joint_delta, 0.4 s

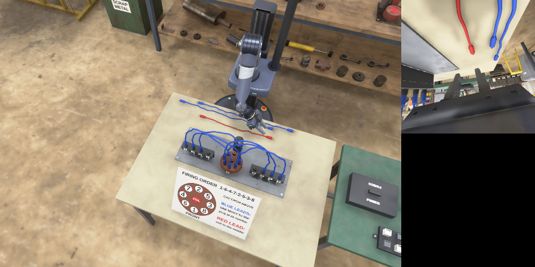R joints -8 43 106 76 48 35, 445 219 105, 7 74 -67, -100 2 -8, 34. Torso joints 539. Base. Camera 1329 211 1529, -45 -20 -87, -37 93 -3

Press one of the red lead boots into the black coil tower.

R499568497540513467500 B500500500
